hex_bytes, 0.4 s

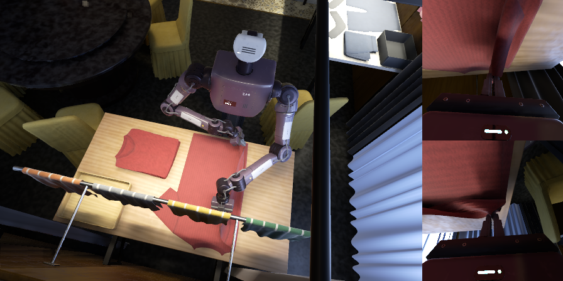R 264 1387 683, 59 80 -12, 21 0 98, 5. L 115 1341 219, 3 80 -59, 96 -18 -20, 3. Base. Camera 2265, 4 89 45, 100 -4 0

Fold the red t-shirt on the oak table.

8F880981980A7CB7F4F188896688C579F80185FF34800800800
